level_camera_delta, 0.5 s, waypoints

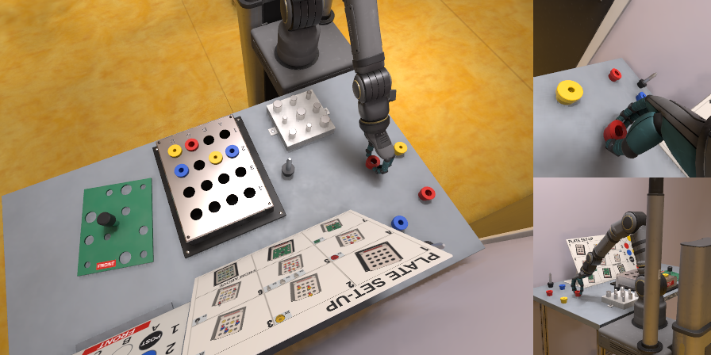R 276 638 304, 0 100 0, 45 0 -89, 28, tips 13 19 104, 18 60 105, 3 60 105. Base. Camera 660, -1 93 37, 100 1 0

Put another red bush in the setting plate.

R325421478500548501485t501510498i500493498m500497499 B500500500
